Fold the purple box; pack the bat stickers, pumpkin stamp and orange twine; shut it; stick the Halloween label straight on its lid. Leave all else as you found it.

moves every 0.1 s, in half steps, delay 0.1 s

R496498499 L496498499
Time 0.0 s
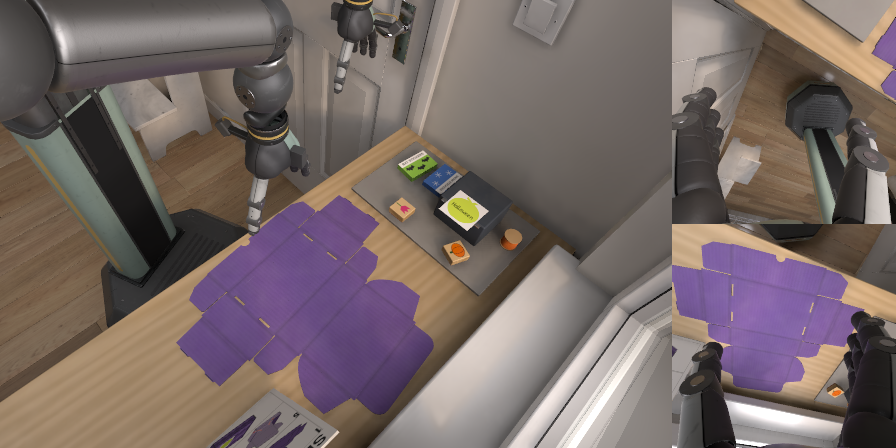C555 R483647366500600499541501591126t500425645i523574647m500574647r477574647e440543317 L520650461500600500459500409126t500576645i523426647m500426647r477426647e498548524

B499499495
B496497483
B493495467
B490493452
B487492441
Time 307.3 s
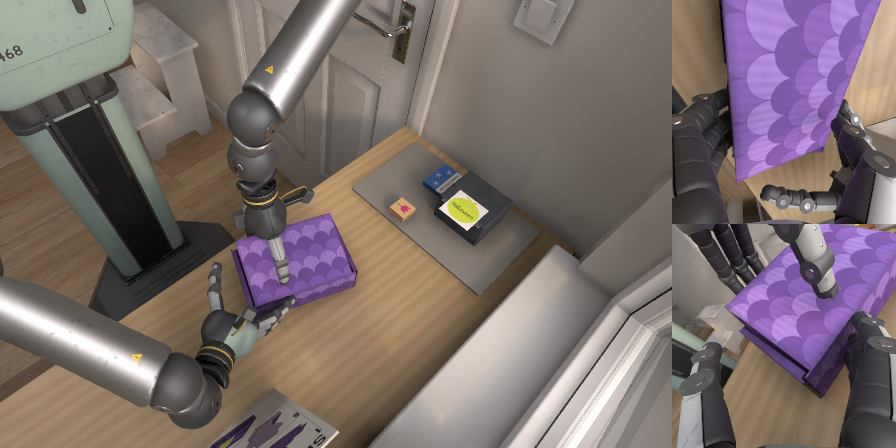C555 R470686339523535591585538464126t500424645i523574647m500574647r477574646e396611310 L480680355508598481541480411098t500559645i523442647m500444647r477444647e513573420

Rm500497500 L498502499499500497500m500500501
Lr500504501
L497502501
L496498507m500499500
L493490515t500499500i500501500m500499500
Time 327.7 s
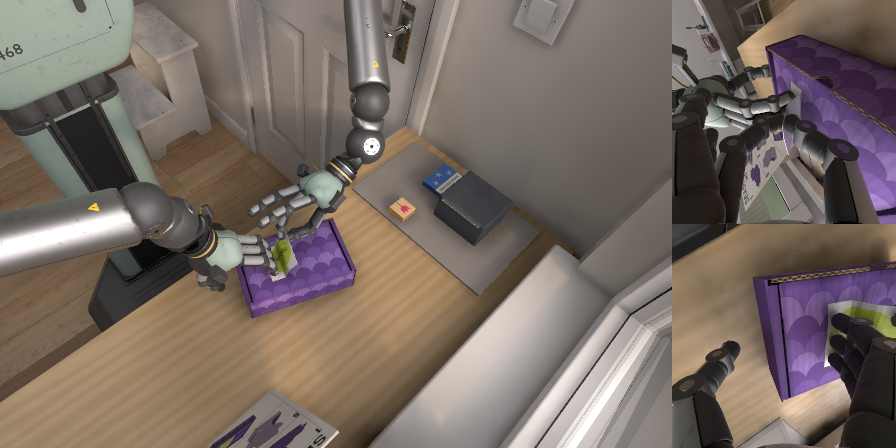C555 R466688349533594512588465532094t500444645i523555646m500556646r477556646e387595298 L486677365435547440557582502000t500508644i523422645m500495646r477421645e517591469

Ri500499500m500498500r500498501
hold
Rr500497501 Lt500493497m500514493
Lt500497499m500505498
Rm500498500 Lt500501500m500499500
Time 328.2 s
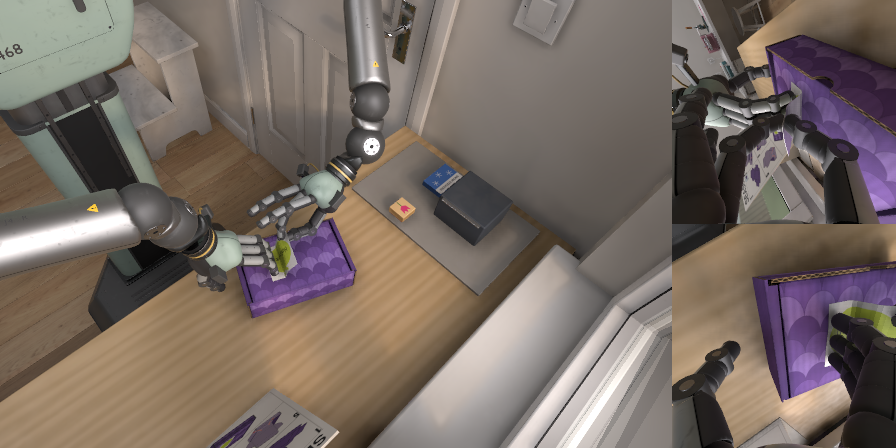C555 R466689349533594512588465532093t500444645i523555646m500555646r477556646e387595297 L486677365435547440557582502000t500508644i523422645m500495646r477421645e517591469

Rm500498501r500496501
Lt500501500
Rm500498501 Lt500501500m500499500
Lt500504500m500497500
Rr500496500 Lt500509500i500492496m500491499r500492496
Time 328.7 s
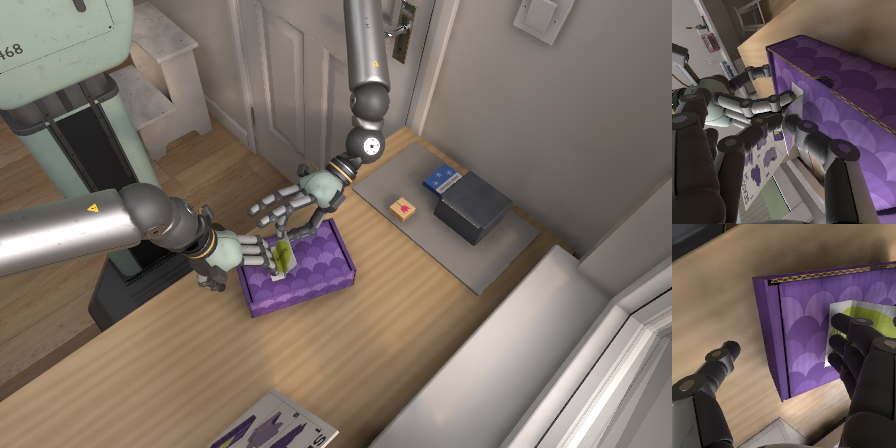C555 R466689349533594512588465532093t500444645i523554646m500555647r477555647e387595297 L486677365435547440557582502000t500510644i523422645m500493647r477421645e517591469

Rr500495500 Lt500512500i500486492m500491500r500486492
Rm500498500 Lt500512500i500483489r500486492
Lt500510501i500484489r500489492
Li500489492r500492494
L499498502t500507500i500492494m500497500
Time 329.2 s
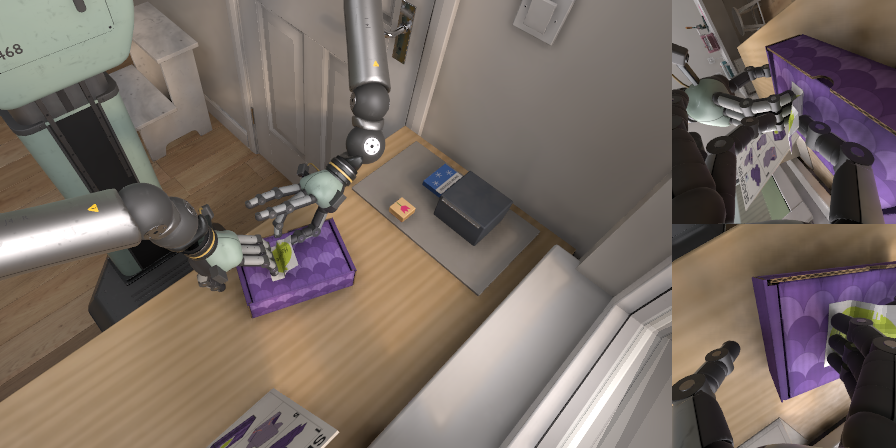C555 R466689349533594512588465532092t500444645i523554646m500554647r477555646e387595297 L486677365435547440557582502020t500522644i523404634m500484646r477406636e517591469

L509498505t500505500i500495496r500494495
L520496509499502497500t500505500m500496500
L526494511m500497500r500496497
L526492511t500504500m500495500r500496496
Rr500495501 L521482519t500499500
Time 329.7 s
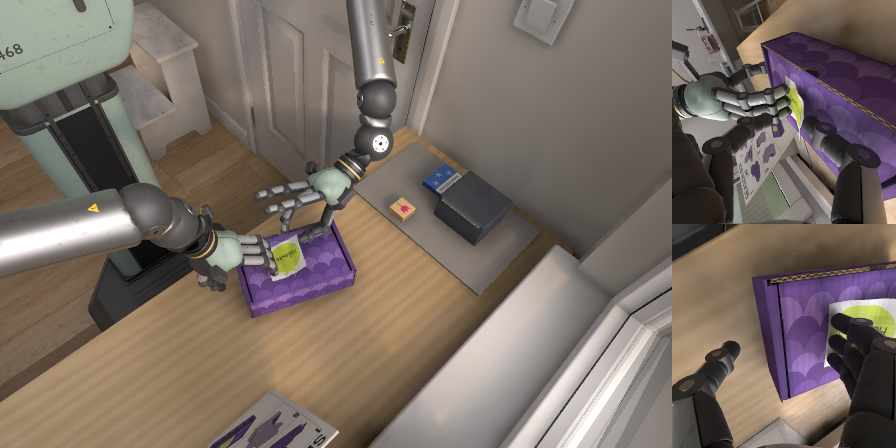C555 R466689349533594512588465532092t500444645i523554646m500554647r477555646e387595297 L491676367435547440558581501031t500529645i523398629m500480646r477401632e517590469

L516468528t500499500m500495500r500497497
L514458536t500498500m500496500
L510454539t500499500m500496500
L510454539t500502500m500496500e490472537
L510452539t500501500
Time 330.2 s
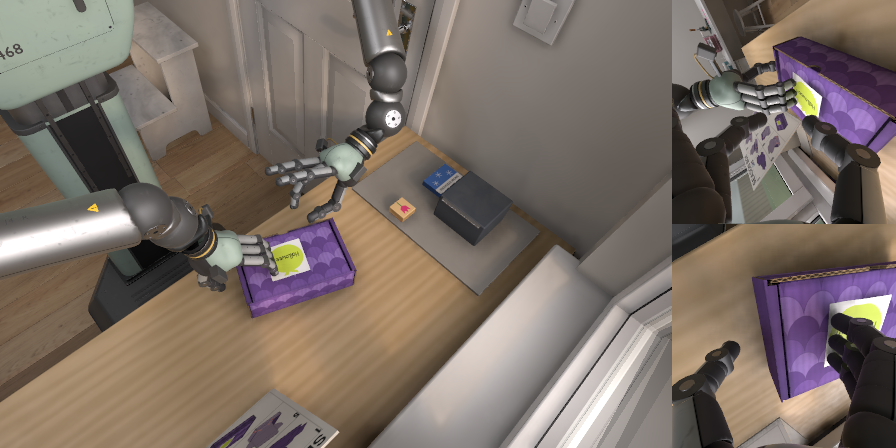C555 R466688349533594512588465532092t500444645i523554646m500554647r477555647e387595297 L496667376435547440558581501036t500528645i523398629m500474647r477398629e515585478

L510450539t500504500m500495500
Rm500499500 L509456537
L505472523
L500490506t500502500
hold
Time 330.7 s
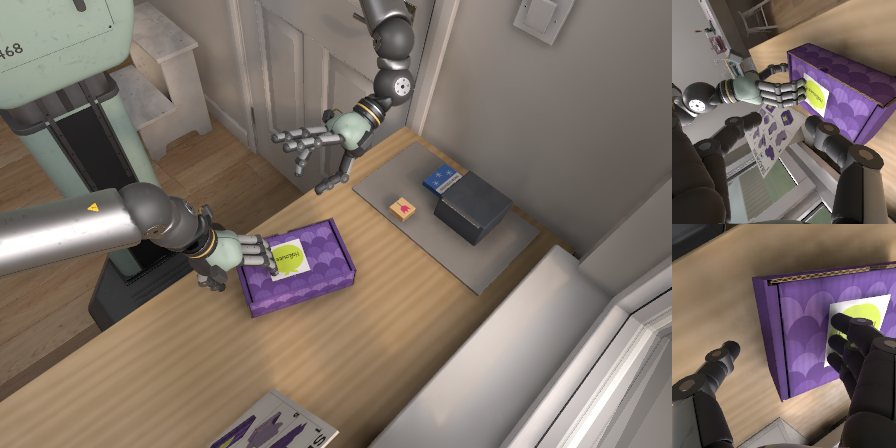C555 R466688349533594511588465532092t500444645i523554646m500554647r477555647e387595297 L499657385435547440558581501045t500532645i523398629m500469647r477398629e511580489

hold
hold
Rr500494501
R496504499497500501500
R496506499496500501500
R496506499496500501500
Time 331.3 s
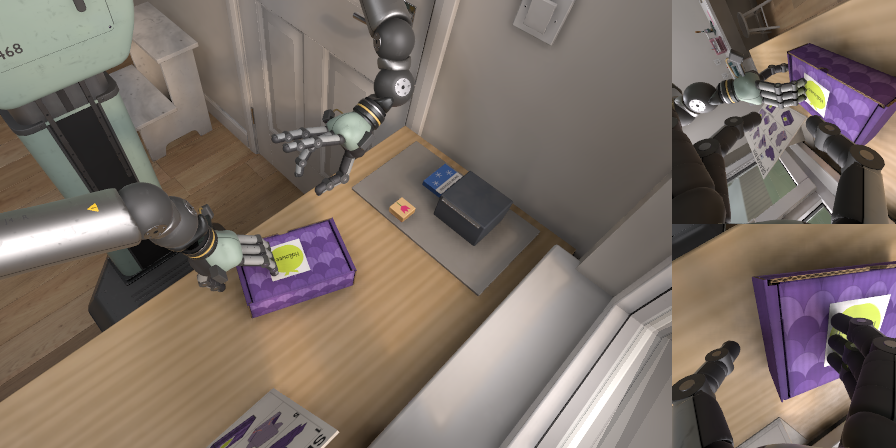C555 R466689349534594511588465532092t500444645i523554646m500554647r477555647e387595297 L499657384435547440558581501046t500532645i523398629m500469647r477398629e511580489

hold
R497498501499500504500
R497484501498500508500e524478510
R499478504496502511500t500497500i500503500m500503500r500498500
R503480505496502511500r500503500
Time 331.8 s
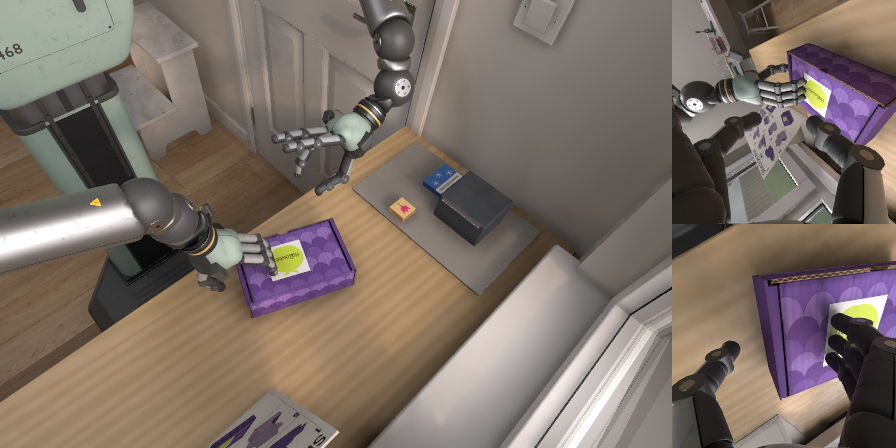C555 R466688349532594509588467534092t500444645i523554646m500554647r477551647e389593298 L499657384435547441558581501046t500532645i523398629m500469647r477398629e511580488

R505486504497500510500r500507499
R506488502495500509500t500496500i500504500m500504500r500509499
R505490504494500511500t500499500i500501500m500502500r500505499
R511492506496500511500t500496500i500504500m500505500r500506500
R513498506496500513500t500499500i500501500m500501500r500501500
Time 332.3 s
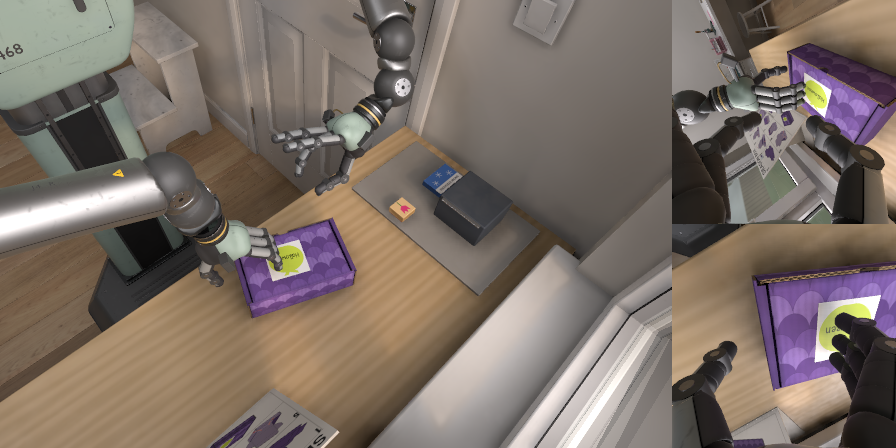C555 R467684350523597505591477534100t500440645i523558647m500558647r477558647e397589303 L499657384435547441558581501046t500532645i523398629m500469647r477398629e511580489

R513504506496500513500t500496500i500504500m500504500r500504500
R509510505498500508500t500495500i500505500m500504500r500504500
R501516503497500503500
R496514499
Ri500501500m500501500
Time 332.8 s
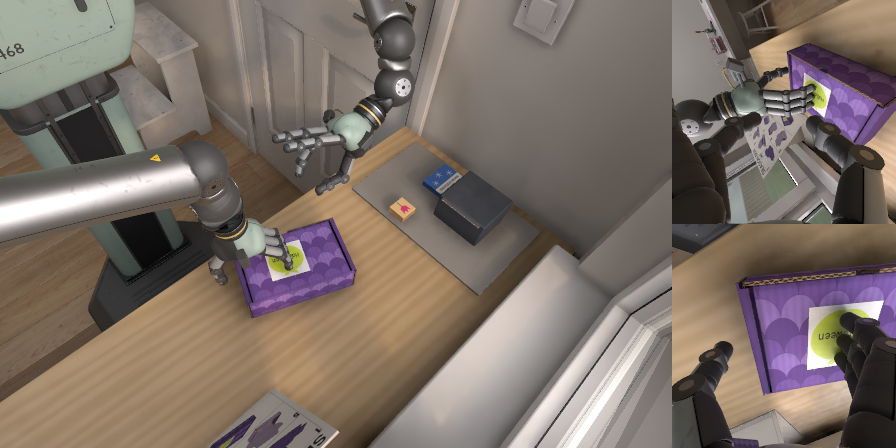C555 R471686351514599502593486534110t500435645i523564647m500563647r477564646e405588309 L499657384435547440558581501046t500532645i523398629m500469647r477398629e511580489

hold
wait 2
Ri500499500
Rr500499501
R498498499i500500501
R498488499t500499500i500500501
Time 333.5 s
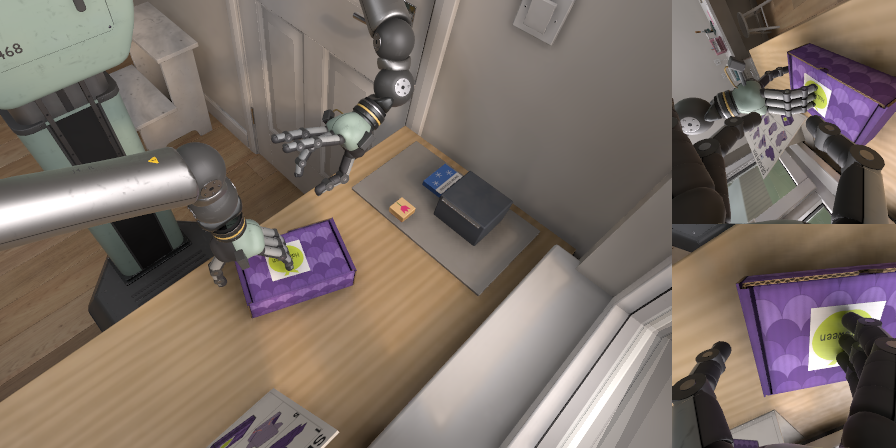C555 R470686351516599502593485535113t500434645i523565646m500565646r477565646e404589309 L499657384435547440558581501046t500532645i523398629m500469647r477398629e511580488

R500482500t500497500i500503500m500503500r500502500
R501484503r500503500
R501490503499500502500t500497500i500503499m500503500r500504499
R501494503t500496500i500504500m500503500r500504500
R505496504499500504500t500498500i500502500
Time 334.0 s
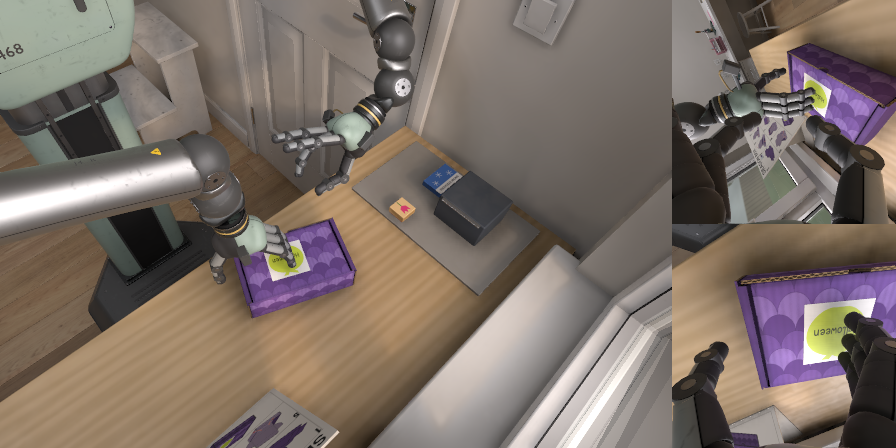C555 R471683351514599501593486534119t500431645i523567647m500568646r477568647e405587310 L499657384435547440558581501046t500532645i523398629m500469647r477398629e511580489

R509498505t500496500i500505500m500504500r500505500
R509502505499500502500t500499500i500501500m500501500r500501500
R507506504499500502500t500496500i500504500m500504500r500503500
R506512502r500502500
R499518502
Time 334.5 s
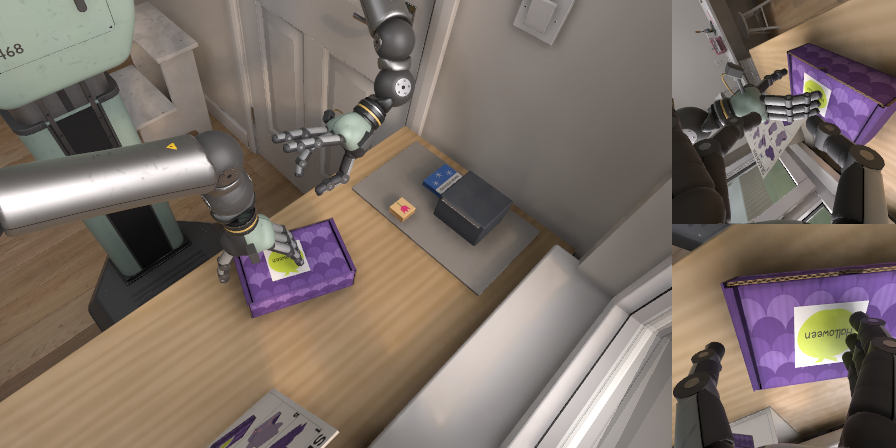C555 R474684352511599501593489535126t500426645i523573646m500573646r477573647e408587313 L499657384435547440558581501046t500532645i523398629m500469647r477398629e511580489

R497516501
hold
hold
Rm500499501
hold
hold
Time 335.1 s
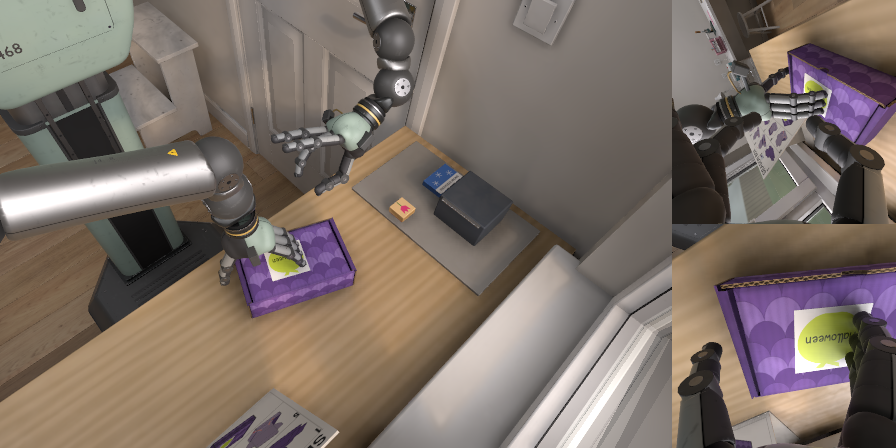C555 R474686352513599501593488534126t500424645i523575646m500575646r477575646e408589313 L499657384435547440558581501046t500532645i523398629m500469647r477398629e511580488

R496484499500500500500i500499501m500498501r500499501 L498492499t500502500m500498500
R490462499501500498500 L498484499
R469446505502502494500i500499500m500499500r500499500e476468471 L497480501t500505500m500495500
R446440512503504490500 L496480501t500502500m500499500
R430438515501506490500m500501499 L496480501t500505500m500496500
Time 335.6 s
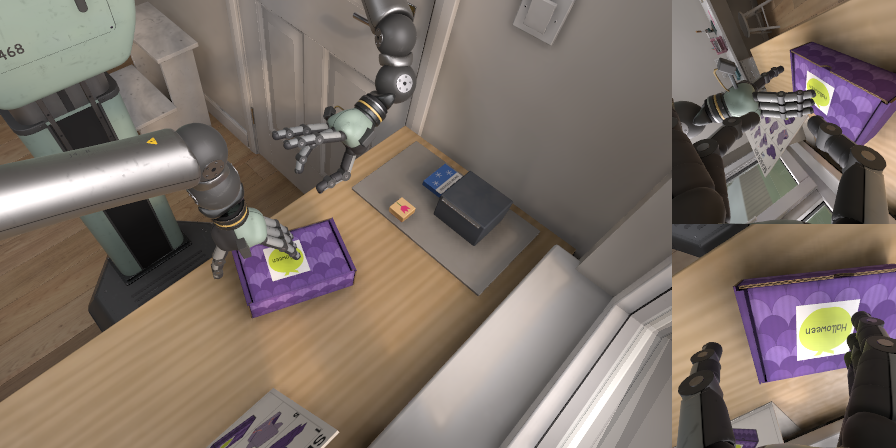C555 R470678353517599502593484533126t500424645i523574647m500573647r477574647e405585309 L499654384435547440558581501051t500535645i523398629m500466647r477398629e510580490

R424440515501506490500i500501500r500501500 L496482501t500502500m500499500
R424438515502506488500i500501500m500501500r500501500e455456464 L497484501t500505500m500495500
R423440517503506490500e459438472 L498484499t500502500m500499500
R422440519503506490500e459448476 L498482499t500505500m500495500
R427444516501506490500e463464479 L497482501t500507500m500493500
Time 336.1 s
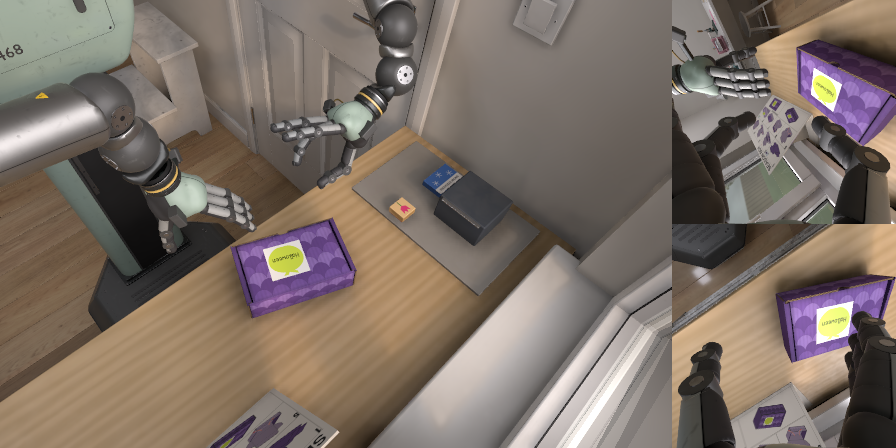C555 R451662358528596502592473527126t500424645i523574647m500575646r477574647e392574299 L499650384435547440558581501058t500539645i523398629m500463647r477398629e510579491

R455464509e478476489 Lt500507500
L496496499
R497500501
R500500500 L500498500
hold
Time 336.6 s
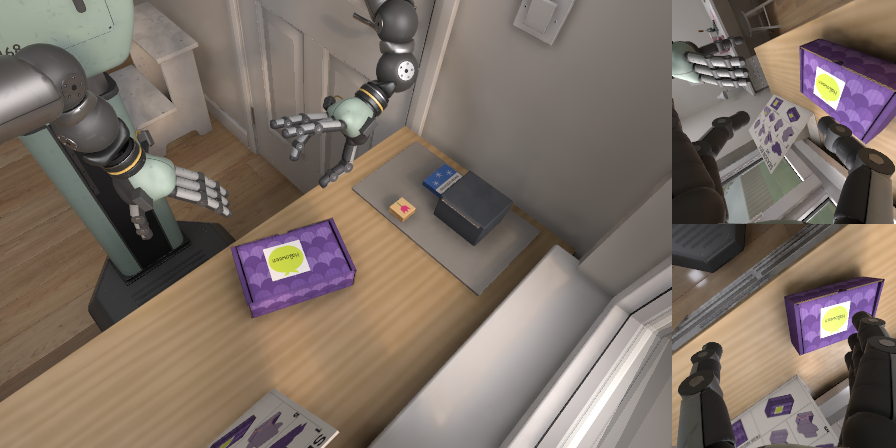C555 R443655360531595502592469525126t500424645i523574647m500574647r477574647e387569296 L499648384435547440558581501071t500545645i523398629m500456647r477398629e509579492

hold
L494496500
L494496500
hold
hold
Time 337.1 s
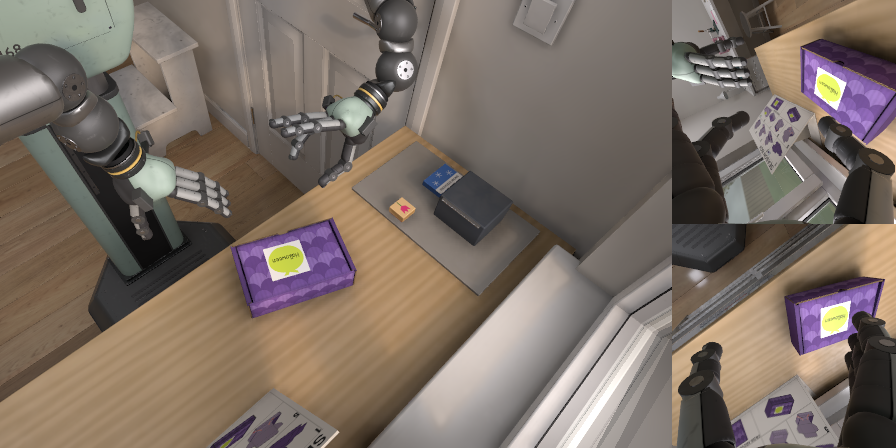C555 R443655360531595502592470525126t500424645i523574647m500574647r477574647e387569296 L498648384435547440558581501072t500546645i523398629m500456647r477398629e509579492

hold
hold
hold
hold
hold
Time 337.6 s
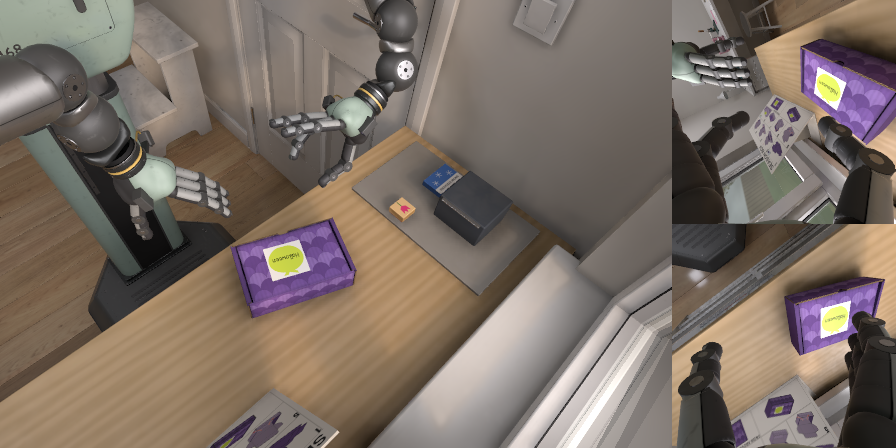C555 R443656360531595502592470525126t500424645i523574647m500574647r477574647e387569296 L498648384435547440558581501072t500546645i523398629m500456647r477398629e509579492

hold
hold
hold
hold
hold
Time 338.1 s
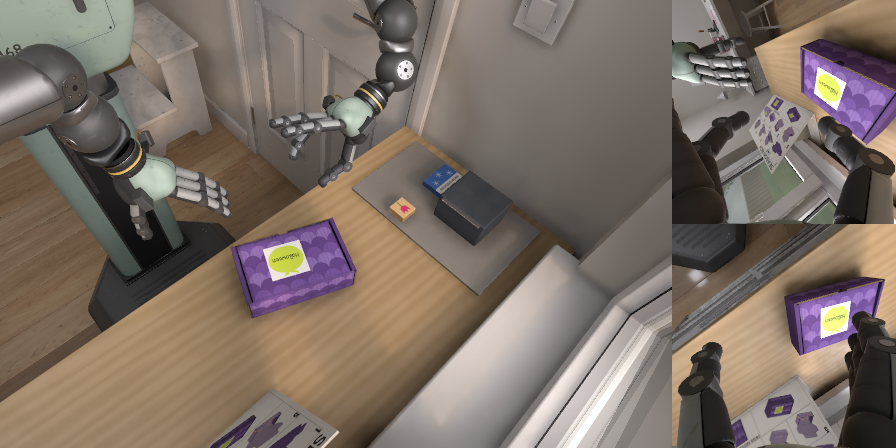C555 R443656360531595502592470525126t500424645i523574647m500574647r477574647e387569296 L498648384435547440558581501072t500546645i523398629m500456647r477398629e509579492

done
